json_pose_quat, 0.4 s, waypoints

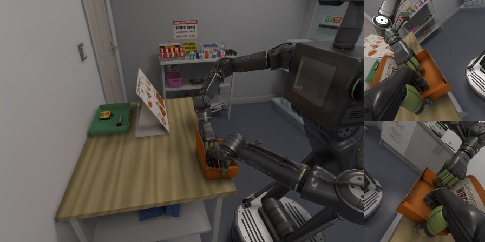R 434 -73 835, 0 3 -100, -1 100 3, 59, tips 15 10 124, 20 88 125, 4 81 124, -12 79 121, -28 81 109. L 434 67 862, -1 0 -100, -2 100 0, 20, tips 15 -22 124, 21 -56 124, 4 -58 124, -12 -62 121, -28 -57 109. Base. Camera 665 614 1433, -12 -84 -52, -99 16 -2
{"right": {"position": [0.434, -0.073, 0.835], "rotation": [0.002, 0.003, -1.000, -0.014], "gripper": 0.059, "thumb": [0.015, 0.010, 0.124], "index": [0.020, 0.088, 0.125], "middle": [0.004, 0.081, 0.124], "ring": [-0.012, 0.079, 0.121], "little": [-0.028, 0.081, 0.109]}, "left": {"position": [0.434, 0.067, 0.862], "rotation": [0.003, 0.010, -1.000, 0.000], "gripper": 0.020, "thumb": [0.015, -0.022, 0.124], "index": [0.021, -0.056, 0.124], "middle": [0.004, -0.058, 0.124], "ring": [-0.012, -0.062, 0.121], "little": [-0.028, -0.057, 0.109]}, "base": [0.000, 0.000, 0.000]}

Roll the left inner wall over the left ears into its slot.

{"right": {"position": [0.431, -0.078, 0.819], "rotation": [0.007, 0.005, -1.000, 0.004], "gripper": 0.044, "thumb": [0.015, 0.014, 0.124], "index": [0.021, 0.085, 0.125], "middle": [0.004, 0.081, 0.125]}, "left": {"position": [0.435, 0.072, 0.849], "rotation": [0.004, 0.009, -1.000, 0.002], "gripper": 0.010, "thumb": [0.015, -0.030, 0.123], "index": [0.021, -0.052, 0.124], "middle": [0.004, -0.056, 0.124], "ring": [-0.012, -0.063, 0.122], "little": [-0.027, -0.054, 0.109]}}
